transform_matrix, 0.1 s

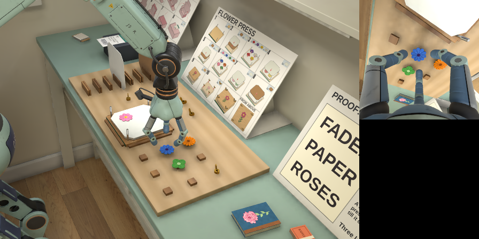R 488 -199 872, 0 1 -100, 99 14 0, 55, tips 0 -36 147, 31 18 147, -31 18 147. Base. Camera 161 -1090 1632, 31 75 -59, 93 -36 3
matrix: -0.144 0.990 -0.003 0.488 0.989 0.144 0.014 -0.199 0.014 -0.001 -1.000 0.872; gripper: 0.055; thumb: 0.000 -0.036 0.147; index: 0.031 0.018 0.147; middle: -0.031 0.018 0.147
base: 0.000 0.000 0.000

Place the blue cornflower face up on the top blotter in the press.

matrix: -0.149 0.989 -0.003 0.489 0.989 0.149 0.004 -0.203 0.005 -0.002 -1.000 0.870; index: 0.031 0.018 0.146
